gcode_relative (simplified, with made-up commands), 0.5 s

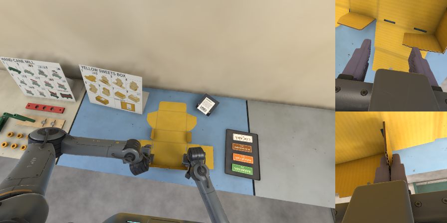R 224 -119 65, -22 3 -98, -8 -100 -1, 6. L 265 125 131, 32 0 -95, -95 0 -32, 63. Base. Camera 216 6 944, 36 4 -93, 10 -99 0

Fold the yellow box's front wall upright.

T1 G91 G1 X3.5 Y0.5 Z-1.5 A0.2 B3.2 C-0.1 S0.0
